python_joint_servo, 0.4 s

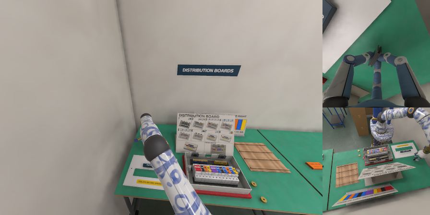R joints -44 57 -29 61 26 68 0, 585 301 49, 1 1 -100, 96 28 1, 7, tips 0 -15 146, 7 7 143, -6 8 143. Torso joints 521. Base. Camera 30 158 720, 86 6 -51, 7 -100 0
arm.servo_j([-0.762, 0.987, -0.505, 1.066, 0.462, 1.180, -0.001])
arm.gripper.move(0.007)
arm.move_thumb(0.000, -0.015, 0.146)
arm.move_index(0.007, 0.007, 0.143)
arm.move_middle(-0.006, 0.008, 0.143)
torso.move(0.521)
base.move(0.000, 0.000, 0.000)

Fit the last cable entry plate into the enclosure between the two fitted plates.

arm.servo_j([-0.742, 0.792, -0.565, 1.407, 0.461, 1.067, -0.194])
arm.gripper.move(0.000)
arm.move_thumb(0.000, 0.002, 0.137)
arm.move_index(-0.001, -0.004, 0.136)
arm.move_middle(0.001, -0.005, 0.136)
torso.move(0.522)
